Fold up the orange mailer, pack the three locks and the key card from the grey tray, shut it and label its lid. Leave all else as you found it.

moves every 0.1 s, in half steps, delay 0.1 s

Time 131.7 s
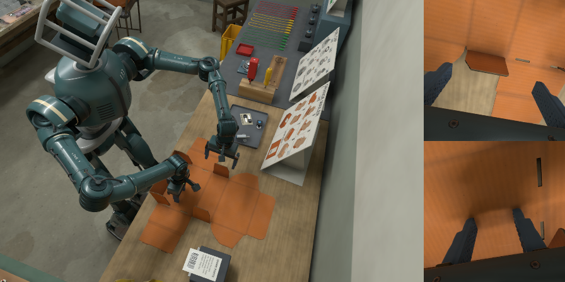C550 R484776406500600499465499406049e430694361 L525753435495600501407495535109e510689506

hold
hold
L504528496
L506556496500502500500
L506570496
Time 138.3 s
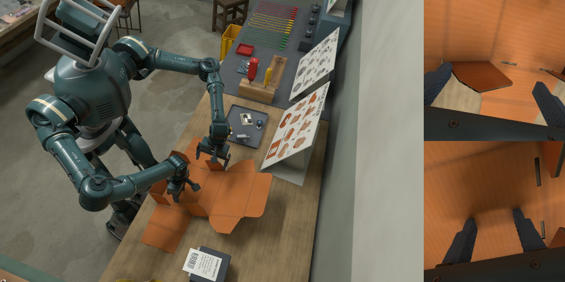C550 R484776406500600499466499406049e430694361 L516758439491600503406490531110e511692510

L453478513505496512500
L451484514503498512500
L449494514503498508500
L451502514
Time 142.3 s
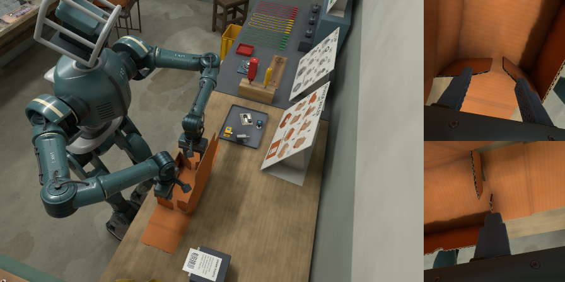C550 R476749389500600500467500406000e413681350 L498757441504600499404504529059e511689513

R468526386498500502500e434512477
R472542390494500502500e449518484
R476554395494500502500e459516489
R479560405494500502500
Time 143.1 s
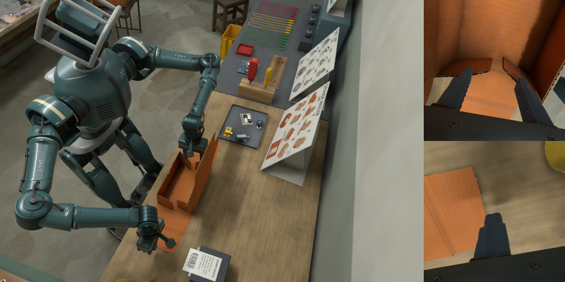C550 R465769348498600496467495406000e395688344 L498757441504600499404504529059e511689513

R502542498
R502522500
R502508500
hold
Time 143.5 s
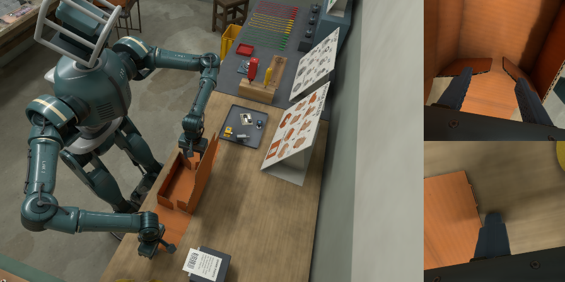C550 R465776347498600495468495406000e397692345 L498757441504600499404504529059e511689513

hold
R501506508
R503506514
R503504520
R506504522
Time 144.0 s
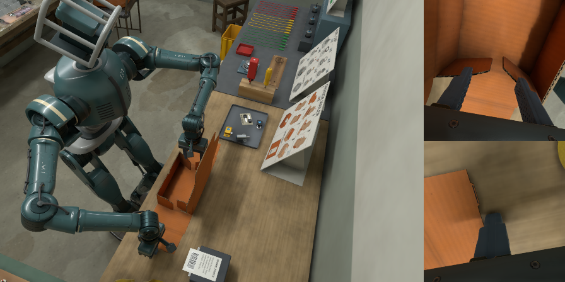C550 R465776348498600495467495406000e397692345 L498757441504600499404504529059e511689513

R505498516
R505492510504500500500
R505486510506500498500
R505480510508500497500
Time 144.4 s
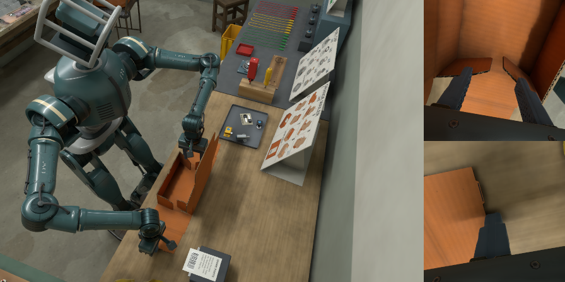C550 R465775350498600495467495406000e397692345 L498757441503600499404504529059e511689513

R507476512512498497500
R507472514514498495500
R509468517518500493500
R510466523523500492500
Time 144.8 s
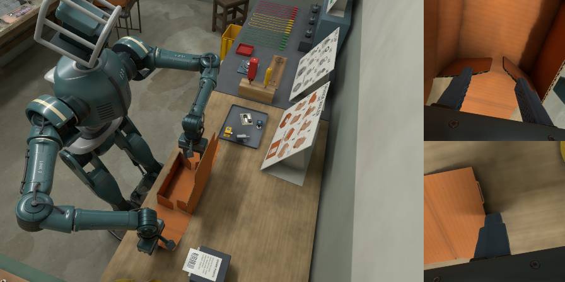C550 R465770351501600502467502406000e394691344 L498757441503600499404504529059e511689513

R512468531527500492500
R515472535529498490500
R515480537533498490500
R515486537533498490510
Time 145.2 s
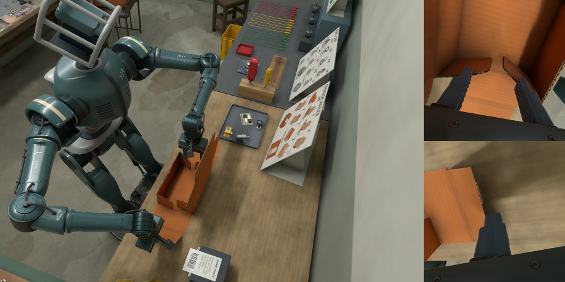C550 R467763355507598520468521408000e391690343 L498757441503600499404504529059e511689513

R513496537531500490500
R512498533527500492518
R512498531524500492500
R512498531520500493514
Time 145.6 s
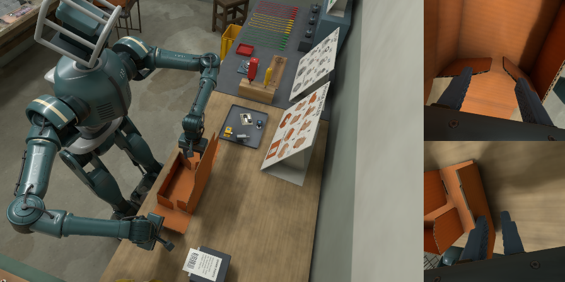C550 R469762362513591540470542414020e389693343 L498757441503600499404503529059e511689513

R510496527518500495500e498502500
R510492525518500495514
R510488523516500495500
R510488523516500495514 L504518502
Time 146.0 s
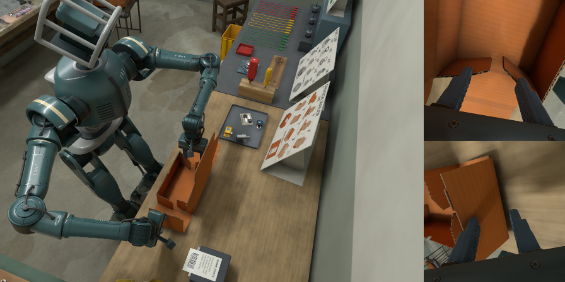C550 R471761367517585550472553420041e389694343 L498757441503600499404503529059e511689513

R510488525514500497500
R510488527510500497515
R512492531506500498500
R513498535506500498516
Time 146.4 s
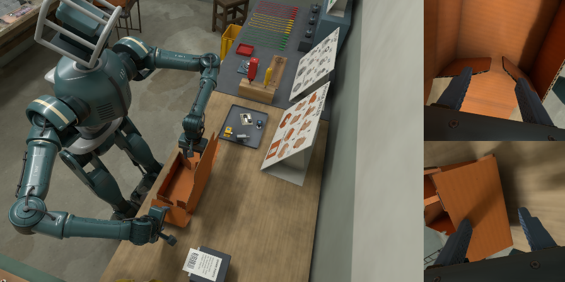C550 R473758373520579558474561425066e389695344 L498757441503600499404503529058e511689513

R513502543506498500500
R512504551504498500507
R512504555502500500500
R512504555502500500478
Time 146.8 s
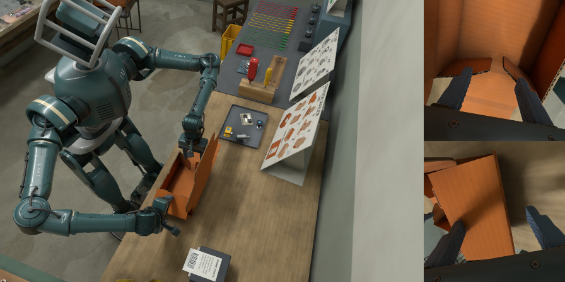C550 R476758381521577560475564427082e391696344 L498757441503600499404503529059e511689513

R512502553502500500500
R511500547502500498500
R508500527502500500500
R503502512
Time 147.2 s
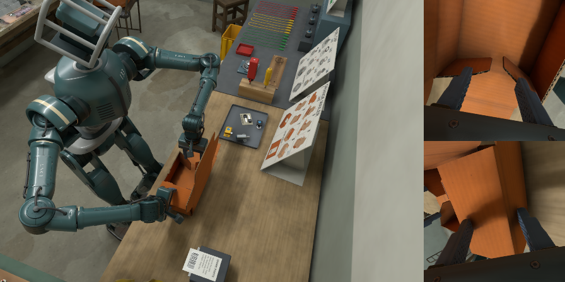C550 R478757393522576561475565428061e394697345 L498757441503600499404503529059e511689513

hold
hold
R503518508493498513500
R503530514484496525500
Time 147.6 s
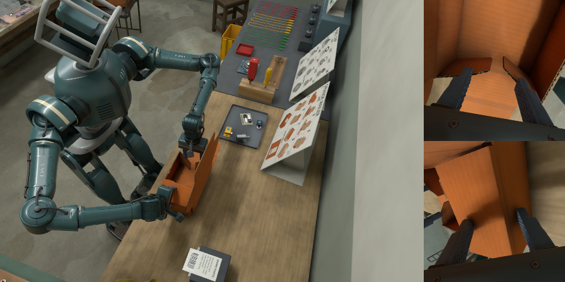C550 R478757394522576562475565429060e395697345 L498757441503600499404503529059e511689513

R497532514478496534500e561480516
R491528509476496534497e559478518
R486526505476494532500e558480520
R484528503476494532497
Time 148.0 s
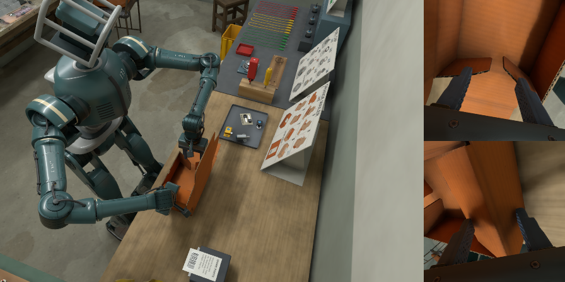C550 R477763397500587549464546419057e406694348 L498757441503600499404503529059e511689513

R484524503476492532500
R484522503474490532496
R484520501476488530500
R484520499476488528495
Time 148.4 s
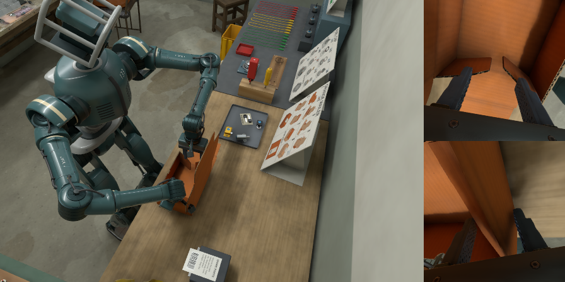C550 R473768397478592533461523411051e418692353 L498757441503600499404503529059e511689513

R484520495476488526500
R487516491478488524476
R491510487485492515500
R491506485492496507474
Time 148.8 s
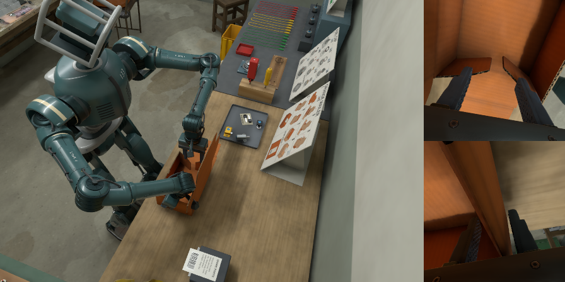C550 R471770397460590516467502406034e428692360 L498757441503600499404503529059e511689513

R491506483
R493506484500500502490
R495506488502500502492
R495506490500500504492
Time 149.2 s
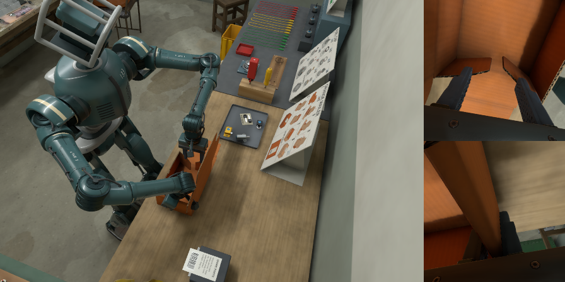C550 R470770395460590514468500405016e428691360 L498757441503600499404503529059e511689513

R495506492500500504493
R498506494500500502494
R498504494500500502494
R498504494500500504495 L504518502
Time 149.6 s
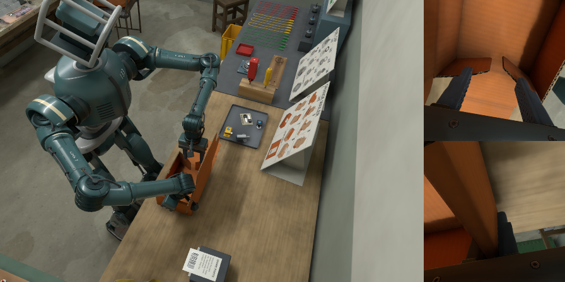C550 R470771394460590514468500405009e428691360 L498757441503600499404503529059e511689513

R498504496500500504495
hold
R498504496
hold
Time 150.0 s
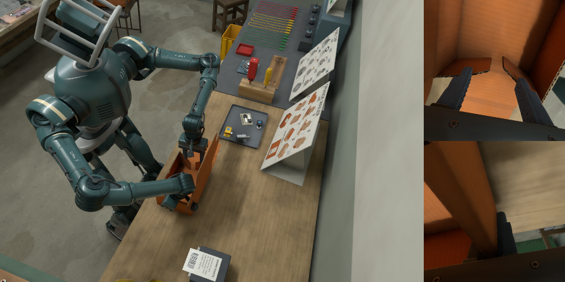C550 R470771394459590513467499405008e428691360 L498757441503600499404503529059e511689513

hold
R498512496502498502509
R498520496
R498528496
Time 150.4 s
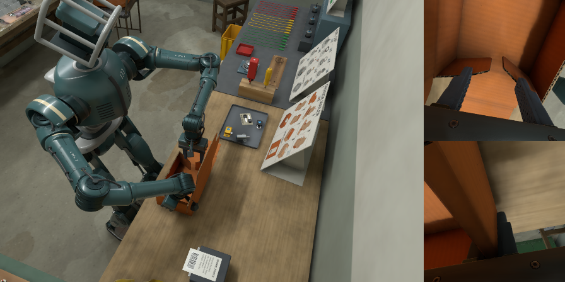C550 R470771394459590513467499405009e428691360 L498757441503600499404503529059e511689513

R498534496502500502509
R496536496502500506500
R494536498
R492532499
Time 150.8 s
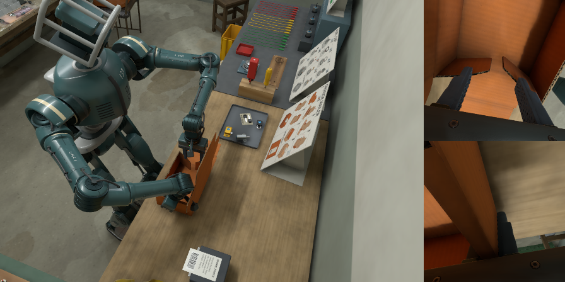C550 R470773394463592512468500405010e428692360 L498757441503600499404503529059e511689513

hold
hold
R490528499505500516512
R490528497501500516500
R487526493497498518523
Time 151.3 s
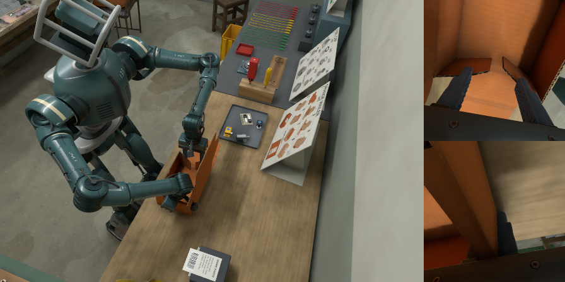C550 R471773394464593512468500405013e427692359 L498757441503600499404503529059e511689513

R485526487491494521500
R485524483486490523500
R485522487
R488518495499496518500
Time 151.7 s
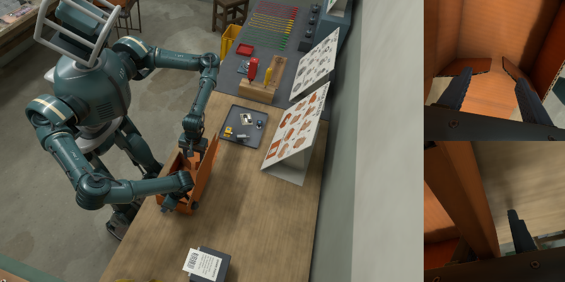C550 R470773392462593504471492405036e430691361 L498757441503600499404503529059e511689513

R488518497501498518500
hold
hold
L509494511502502502460
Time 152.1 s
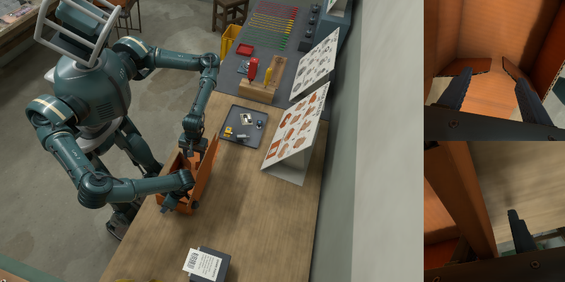C550 R470772391460592500472488405036e430690362 L498757441503600499404503529059e511689513

L514470525502498504460
L521462539500480502460e503476546
Re513514513 L522474555500460502460e500478560
L521496567500442502464e499492570
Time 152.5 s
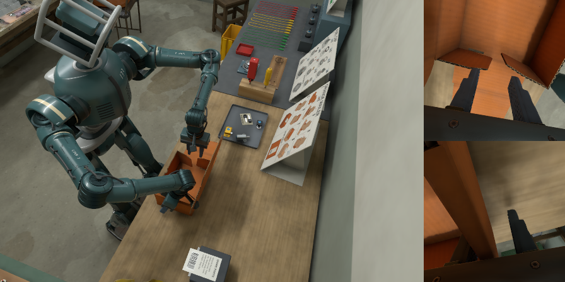C550 R470772391460592500473488405036e430690362 L499753444501600500404501527040e511687519

L521510573500432502500
L523516572502428500500
L523522572502426500500
L525524568502426500500e487506565
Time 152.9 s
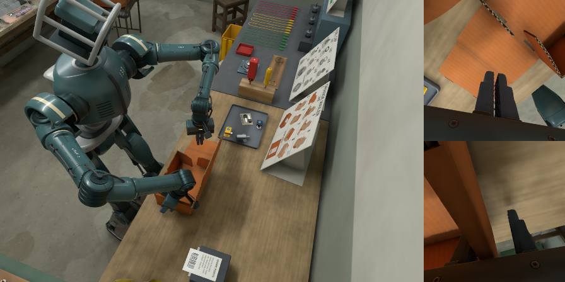C550 R470772391459591499473487405036e431689362 L504752461500600500403500477000e510686534

L527528566504428498500e484502559
L531530562504428498500
L530534560504428498500
L530540558504430498500
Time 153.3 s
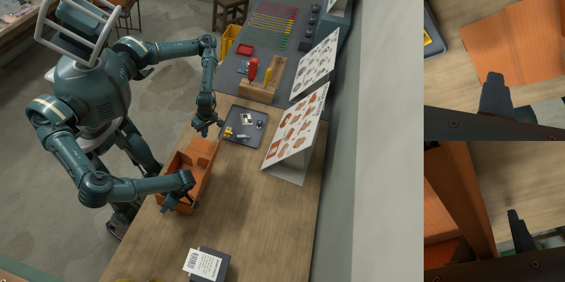C550 R470772391460591499473487405036e431690362 L508757474501600501424502436000e507688547

L528546552504436498500
L519558535504456498500
L511566517502478498500
L504558504
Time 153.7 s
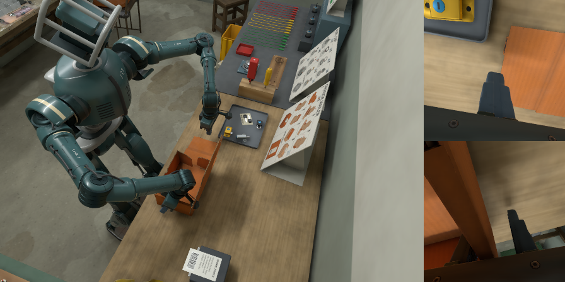C550 R470772391459591499473487404036e431690362 L514765486502600504463504407000e504692555

L502542500500498500500e503510490
L502524498
hold
hold
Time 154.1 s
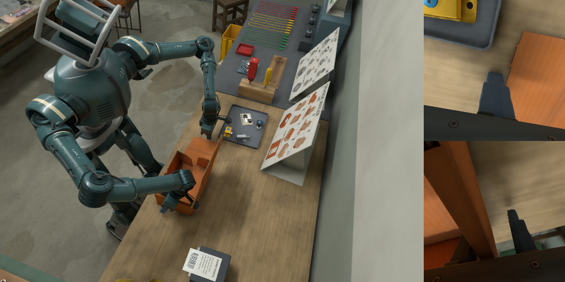C550 R470772391459591499473487404036e431690362 L514775487502600505468505405000e504694554

L499510492
L497510488
L495508480
L492508475
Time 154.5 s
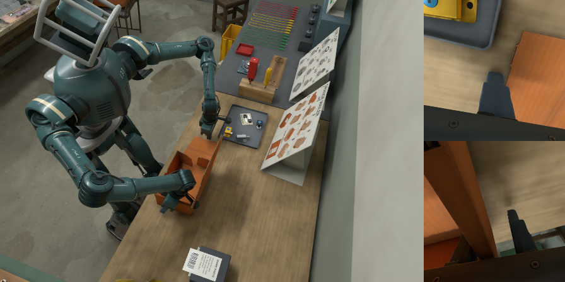C550 R470772391459591499473487404036e431690362 L514775487502600505468506405000e504695553

L492504478
L497498486496502502500
L497490488492502505500
L497480488490500505500
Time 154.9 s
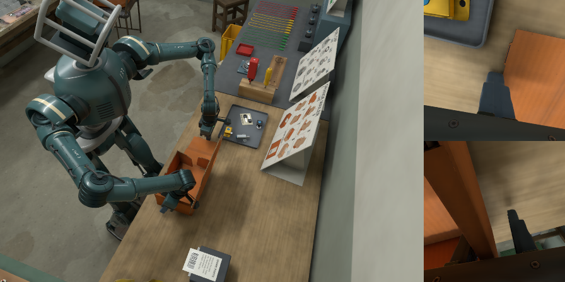C550 R470772391459591499473487405036e431690362 L514775486502600506468506405000e505695551

L497474486488500503500
L497472482486502505500
L496470478480502507500
L494468472476502508500
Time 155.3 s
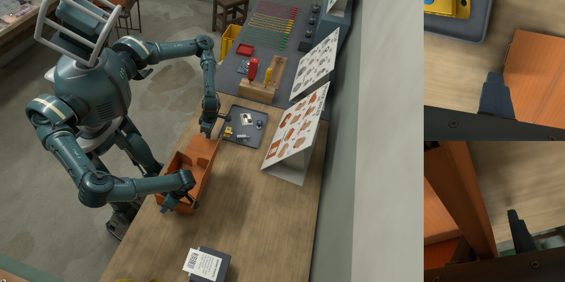C550 R470772391459591499473487404036e431690362 L513771485501600501469501405000e503693555

L491468465473500508500
L489470459469500510500
L489478461467502512500
L487486463465502513510
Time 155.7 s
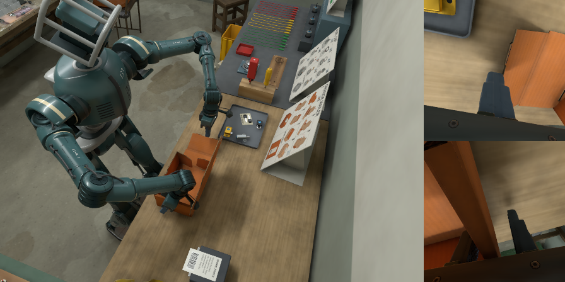C550 R470772391459591499473487405036e431690362 L512764480495598483469482407000e501692561

L487494461469502510500
L489498465473500510521
L489498465477500508500
L492498469480500507516
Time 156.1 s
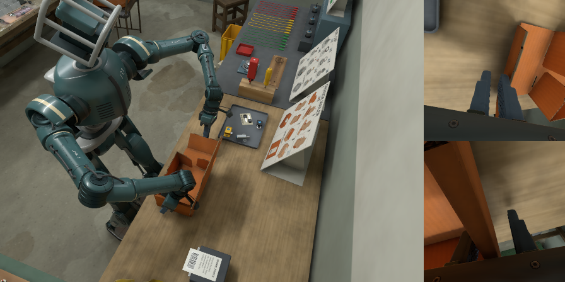C550 R470772391459591500473487405036e431690362 L510761474487592462471460413016e498694564

L492496471482502507500
R490522503 L492494473482502507514
L492490473482500505500e500498500
L492488475486500505514
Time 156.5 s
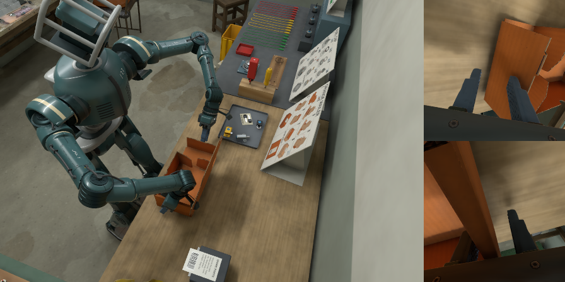C550 R470772391459591500473487405036e431690362 L508760468483585450473447420041e498696565

L492488473488500505500
L492490473490500505515
L492494469492500503500
L489498463494500502516
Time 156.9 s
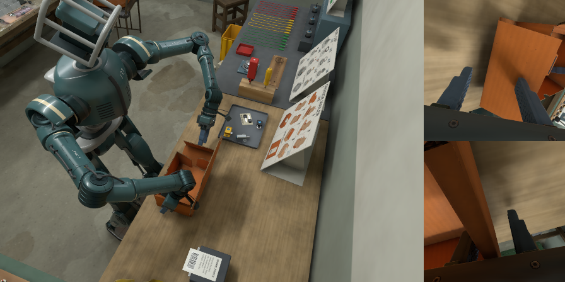C550 R470772391459591500473487405036e431690362 L506757463481579442475439425063e498696564

L483502455496500502500
L478506451496502502506
L476506450
L476504450500500500478
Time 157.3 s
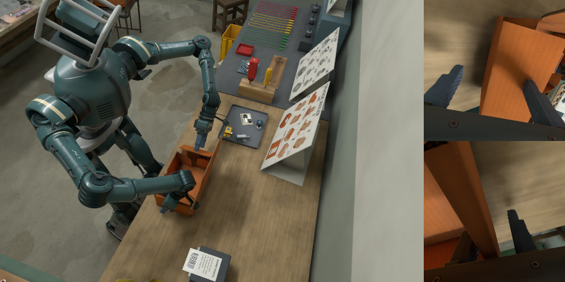C550 R470772391459591500473487405036e431690362 L502757454480577439475436427082e501698559

L476502450500500500500
L481502453498500502500
L490502471498500502500
hold
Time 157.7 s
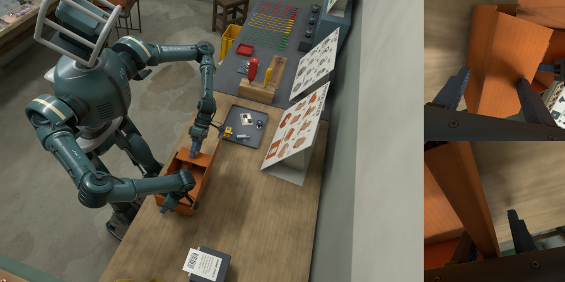C550 R470772391459591500473487405036e431690362 L498757444479576438476435428060e505700550

hold
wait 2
L502504494
L501506488502502502500
L497516486514502505500e514492467
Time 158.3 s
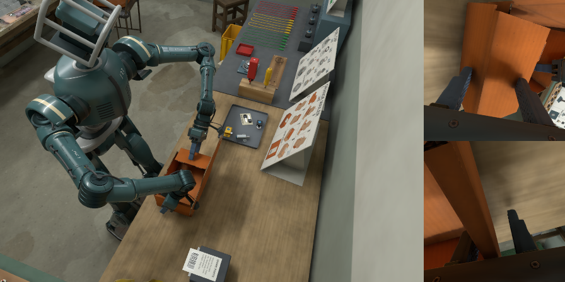C550 R470772391459591500473487405036e431690362 L497757442479575438476434428060e505700549

L491526489529502510500
L486530495537502511500
L484530501539504511497
L486526503539504511500
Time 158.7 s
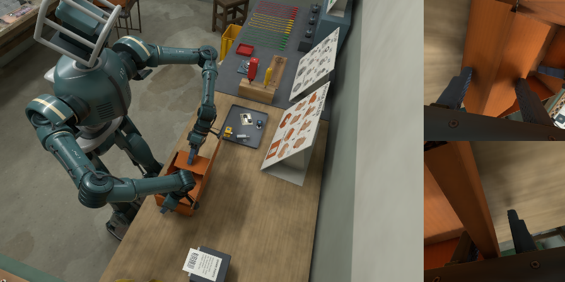C550 R470772391459591500473487405036e431690362 L495761440474583451478446419060e508698539

L484528507541506511496
L481536515543510511500
L477544520545512511494
L476554524547514511500
